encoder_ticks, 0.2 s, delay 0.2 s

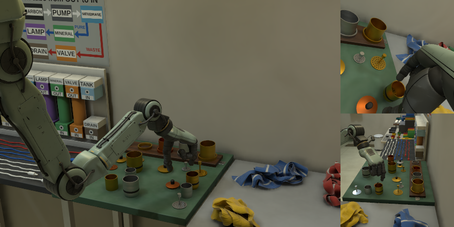R joints 7 13 104 -9 -82 15, 648 -83 92, 0 1 -100, 92 -39 0, 40, tips 20 15 149, 20 97 150, 8 52 90, -13 48 80. Torso joints 672. Base. Camera -595 -1107 895, 71 61 -36, 64 -77 -4
2126,2198,3233,1940,1120,2217,40,20,15,149,20,97,150,8,52,90,-13,48,80,672,0,0,2048

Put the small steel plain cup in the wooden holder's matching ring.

2182,2148,3262,1931,1139,2230,40,20,15,149,20,97,150,8,52,90,-13,48,80,672,0,0,2048
